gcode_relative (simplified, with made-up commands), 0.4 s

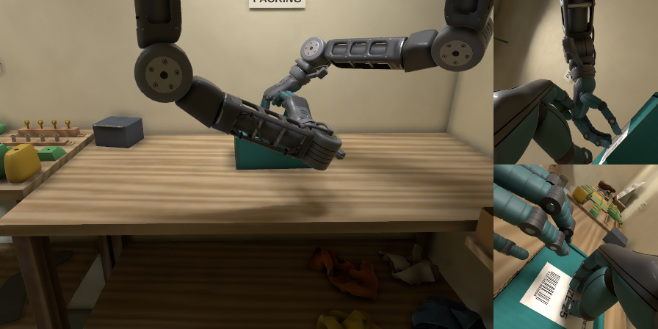R 400 22 106, 5 2 -100, -5 100 2, 19, tips 13 31 124, 21 65 125, 4 64 125, -13 65 121. L 315 13 146, 82 41 -40, -47 8 -88, 59, tips 15 -10 125, 21 -84 126, 4 -84 126, -12 -84 122. Base. Camera -640 119 397, 93 -1 -37, -1 -100 0

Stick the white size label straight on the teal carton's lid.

T1 G91 G1 X-27.8 Y-1.5 Z1.4 A0.0 B0.0 C0.0 S24.8
T1 M100 (thumb) 2.9 -2.0 0.2
T2 G91 G1 X-10.2 Y78.6 Z44.2 A0.0 B0.0 C0.0 S72.4
T2 M100 (ring) 0.0 -1.3 -0.3
